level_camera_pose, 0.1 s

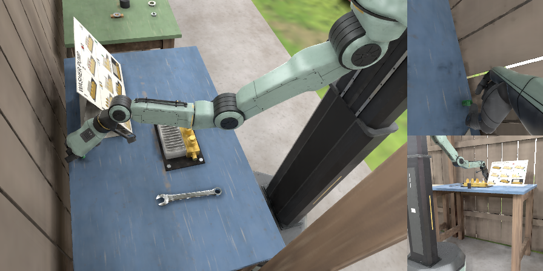R -341 924 581, -38 88 28, -66 -5 -75, 15, tips 22 32 128, 23 80 130, 8 52 90, -13 48 80. Base. Camera 1817, 9 80 60, 99 -11 0
R415731395462588528434495425015t500500500i500500500m500500500r500500500 B500500500

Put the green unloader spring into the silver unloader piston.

R413735396462588528434495425015t500499501
